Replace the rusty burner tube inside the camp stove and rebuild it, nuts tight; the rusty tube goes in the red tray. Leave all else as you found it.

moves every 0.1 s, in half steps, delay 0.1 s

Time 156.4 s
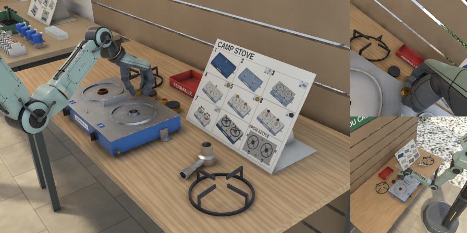C529 R455668603500600500582500557016t519539648i529576650m505571649r483569645e385645519

R500502500501432502500
R500502500501430502500
R500502500498430501500
R498502501498430501500t507533486i497476491
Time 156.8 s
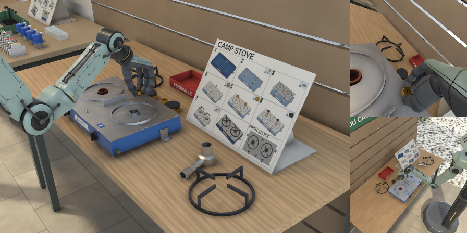C529 R455668603500600500545499590016t517539648i530576650m505572649r483569645e391643518

R499502503501450502500t503515496i498489497m500496499
R499502503503480501500t501500500i500501500m500499500
R497500505t501500500m500501500r500501500
R499500509504502501500t501500500i500501500
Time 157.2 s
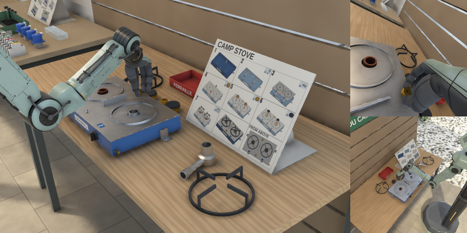C529 R455668603500600501516499599019t517537648i530576651m505572649r483569645e395642519

R500498513508502499500i500501500m500501500r500502500
R500498513508500497500t501502499i500503500m500502500r500503500
R511500520506500498500t502500499i500506500m500506500r500507500
R527502531t504498499i499507500m500510501r500512500
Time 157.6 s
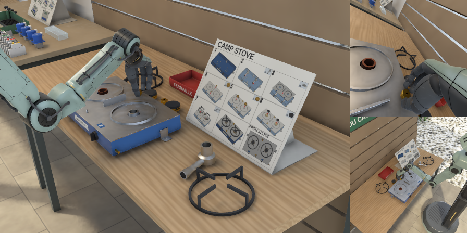C529 R455667605501600506516494599028t516529649i530579650m505574649r483572645e395642518

R528502541t504498499i498509500m500512501r500515500
R518504549t504498498i498509499m500512500r500513500
R499502549t506498499i498510500m500511500r500512500
R479500545t508499500m500509500r500509500
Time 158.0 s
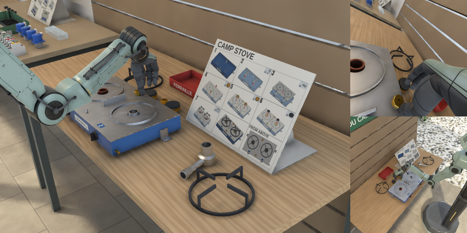C529 R461668613501600506516494599055t514515648i528590650m505589650r483589645e400638524

R465498526t508499500i499504500m500505500
R453498505t513502501
R456498483t517498502
R477500461t511493501
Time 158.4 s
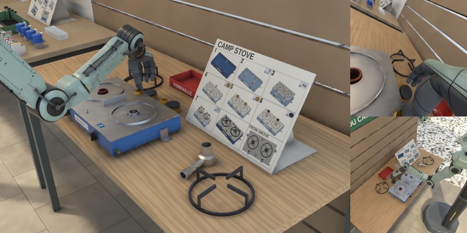C529 R454668617501600507515493599056t522521648i527595650m505596650r483596645e395640524

R506500460t499498501
R528502470t494500500
R535502486
R536498507t493502500
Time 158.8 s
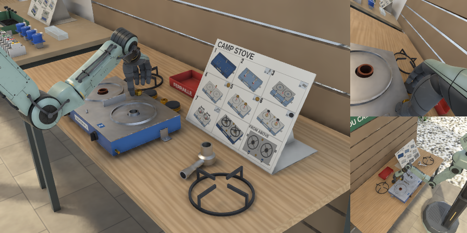C529 R455668610501600507517493598063t526514649i527595650m505596650r483596645e396641520

R530498526t492505500
R521498537t492510500
R501500542t496515500
R480500542t502515500
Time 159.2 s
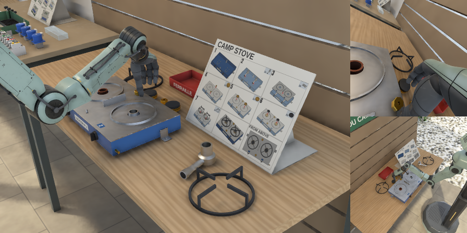C529 R461668614501600506517493598067t513510648i527595650m505596650r483596645e400637525

R463498523t506511500
R455498498t508505500
R467498477t505500500
R486500463t503496500
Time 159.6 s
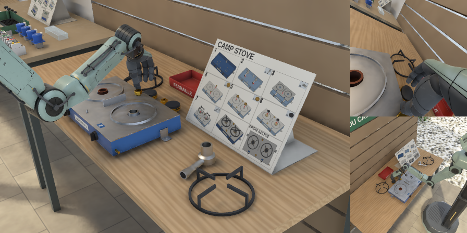C529 R453667617501600506516493598053t518524648i527595650m505596650r483596645e395640523

R506502462t500493501
R525502468t498489501
R537504484t495489501
R543502503t491491500
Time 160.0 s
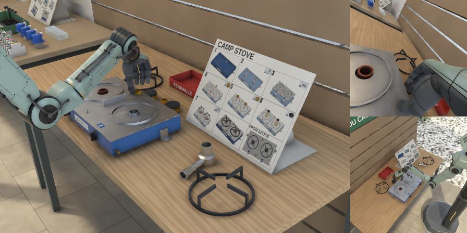C529 R454667610501600507517493598059t527518649i527595650m505596650r483596645e395641520

R537500522t489498499
R523498537t491505499
R499498542t495509500
R480498540t500511500
